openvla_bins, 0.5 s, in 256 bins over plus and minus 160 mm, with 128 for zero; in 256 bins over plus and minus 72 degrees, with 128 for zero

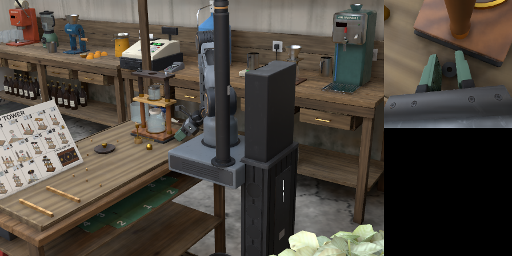R -63 39 2222, -69 65 33, 12 -34 93, 25. Base. Camera 833, -4 -94 -34

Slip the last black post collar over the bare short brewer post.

128 101 117 128 129 128 55 128 128 128
